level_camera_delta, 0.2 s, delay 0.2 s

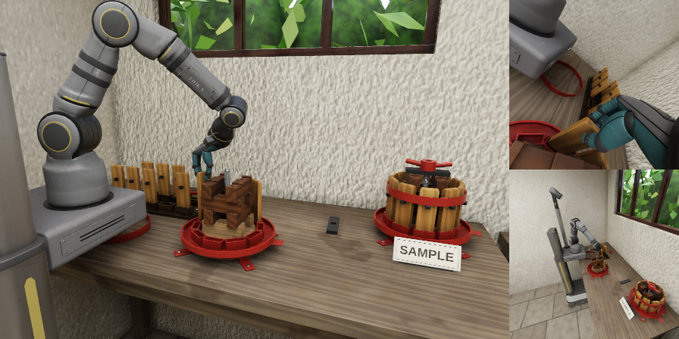R -141 263 918, -1 100 3, -75 -3 66, 9, tips 12 28 104, 21 49 105, 5 50 105. Base. Camera 444, 0 26 97, 100 0 0

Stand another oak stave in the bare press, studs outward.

R500513500500500500491t503522491i498489496m499492496 B500500500
